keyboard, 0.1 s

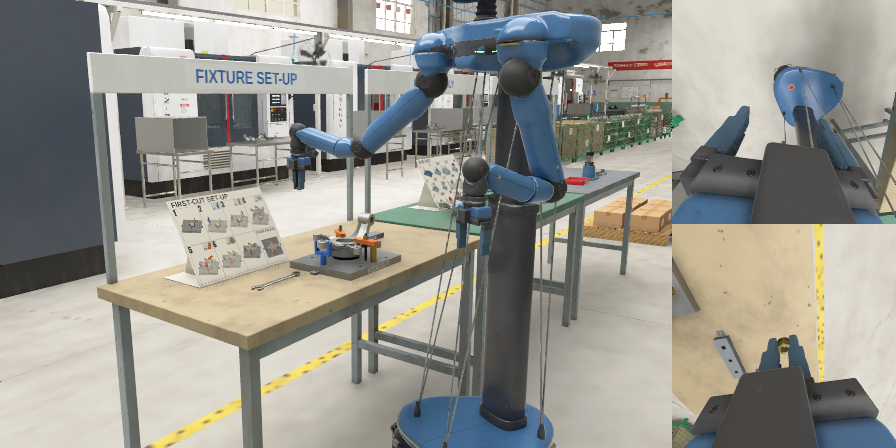R -157 350 2503, -1 100 1, -79 -1 61, 16. L 391 419 1695, 0 100 0, -44 0 90, 94. Base. Camera 1432, 0 20 98, 100 1 0

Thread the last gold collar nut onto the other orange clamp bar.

R> d11 f6 s19 q7 x16
